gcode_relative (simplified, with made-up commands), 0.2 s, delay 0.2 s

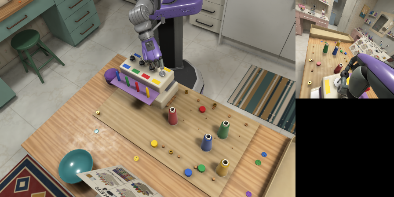R 663 -94 265, -2 21 -98, 100 9 0, 3, tips 18 30 104, 19 64 104, 7 32 70, -8 29 64, -17 31 57. Base. Camera 1384 -127 1037, -58 -4 -81, 8 99 -11

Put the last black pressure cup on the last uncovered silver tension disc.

G91 G1 X-0.1 Y0.3 Z-0.9 A0.0 B0.0 C0.0 S0.6
M100 (thumb) 0.0 -1.0 0.0
M100 (middle) 0.1 1.0 4.4
M100 (ring) -0.2 0.7 3.6
M100 (little) 0.1 -0.1 4.5
